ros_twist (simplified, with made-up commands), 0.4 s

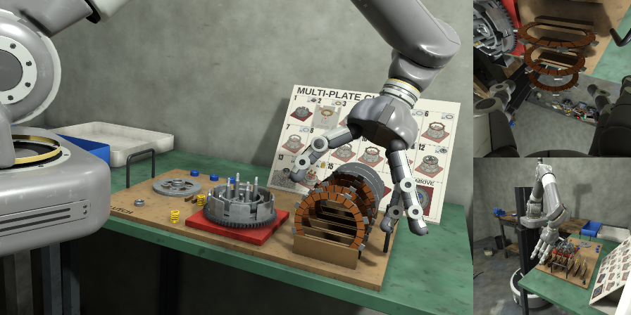R 521 -175 133, -46 11 -88, 37 -87 -31, 143, tips 0 -84 176, 30 124 157, 0 82 178, -30 123 159. Camera -69 -545 360, 66 71 -25, 74 -66 7

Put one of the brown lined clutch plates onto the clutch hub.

twist: {linear: {x: 0.002, y: -0.010, z: -0.018}, angular: {x: 0.11, y: 0.04, z: 0.00}}
gripper: {position: 0.143}
thumb: {thumb_x: 0.000, thumb_y: 0.000, thumb_z: 0.000}
index: {index_x: 0.000, index_y: 0.000, index_z: 0.000}
middle: {middle_x: 0.000, middle_y: 0.000, middle_z: 0.000}
ring: {ring_x: 0.000, ring_y: 0.000, ring_z: 0.000}
